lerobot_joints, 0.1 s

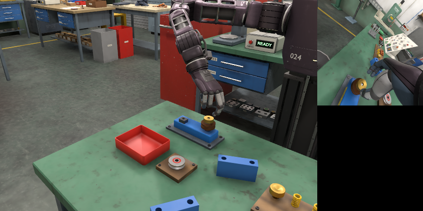R joints 101 58 -114 115 -67 43 139, 418 -120 931, 0 0 -100, 11 99 0, 39, tips 13 13 104, 20 66 105, 5 65 105, -8 34 56, -18 33 50. Torso joints 645. Base. Camera 967 306 1284, -57 -69 -45, -77 64 -1
{"j1.pos": 101.3, "j2.pos": 57.6, "j3.pos": -114.1, "j4.pos": 115.0, "j5.pos": -66.6, "j6.pos": 43.4, "j7.pos": 139.4, "grip.pos": 49, "thumb_x.pos": 12.6, "thumb_y.pos": 13.4, "thumb_z.pos": 104.3, "index_x.pos": 19.6, "index_y.pos": 65.6, "index_z.pos": 105.1, "middle_x.pos": 5.2, "middle_y.pos": 65.2, "middle_z.pos": 104.9, "ring_x.pos": -8.2, "ring_y.pos": 33.7, "ring_z.pos": 56.0, "little_x.pos": -18.0, "little_y.pos": 33.0, "little_z.pos": 49.7, "t1.pos": 644.7, "forward.pos": 0.0, "left.pos": 0.0, "turn_left.pos": 0.0}

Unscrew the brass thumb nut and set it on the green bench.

{"j1.pos": 100.0, "j2.pos": 57.5, "j3.pos": -114.4, "j4.pos": 114.4, "j5.pos": -67.1, "j6.pos": 42.5, "j7.pos": 138.7, "grip.pos": 49, "thumb_x.pos": 12.7, "thumb_y.pos": 13.3, "thumb_z.pos": 104.3, "index_x.pos": 19.8, "index_y.pos": 66.1, "index_z.pos": 105.5, "middle_x.pos": 5.2, "middle_y.pos": 65.4, "middle_z.pos": 105.0, "ring_x.pos": -8.2, "ring_y.pos": 33.7, "ring_z.pos": 56.1, "little_x.pos": -17.9, "little_y.pos": 33.0, "little_z.pos": 49.6, "t1.pos": 644.6, "forward.pos": -0.2, "left.pos": 0.1, "turn_left.pos": 0.0}
